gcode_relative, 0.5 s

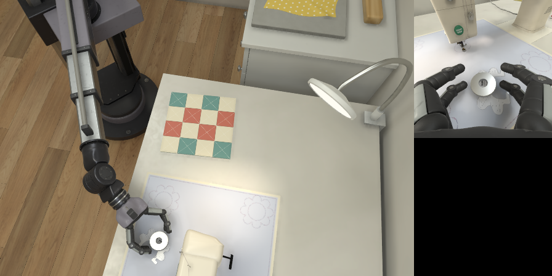R 988 -193 42, 86 19 -47, 21 -98 0, 61, tips 18 -39 140, 18 39 140, -18 39 140, -18 -39 140. Camera 1199 -146 1060, -36 23 -91, 56 83 -1

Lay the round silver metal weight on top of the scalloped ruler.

G91 G1 X-65.4 Y-13.5 Z45.8 A2.4 B-11.0 C-0.3 S61.7
